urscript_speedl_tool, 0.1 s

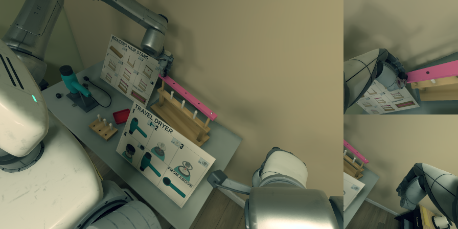R 247 380 135, 22 97 11, 63 -23 74, 0, tips 23 48 87, 19 51 134, 6 47 80, -10 43 71. L 27 576 723, -1 100 0, -46 -1 -89, 18, tips 15 -32 134, 26 -66 135, 6 -66 135, -11 -47 60. Base. Camera 861, 9 78 62, 99 -11 0

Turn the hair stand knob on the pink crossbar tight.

speedl(in_tool([0.000, 0.000, 0.000, 0.00, 0.00, 0.00]), a=5) # right
rq_move(255) # right
set_thumb([0.000, 0.000, 0.000]) # right
set_index([0.000, 0.000, 0.000]) # right
set_middle([0.000, 0.000, 0.000]) # right
set_ring([0.000, 0.000, 0.000]) # right
speedl(in_tool([-0.001, 0.006, 0.000, -0.02, -0.02, 1.59]), a=5) # left
rq_move(248) # left
set_thumb([0.000, 0.000, 0.000]) # left
set_index([0.000, 0.000, 0.000]) # left
set_middle([0.000, 0.000, 0.000]) # left
set_ring([0.000, 0.000, 0.000]) # left
set_base([0.000, 0.000, 0.00])
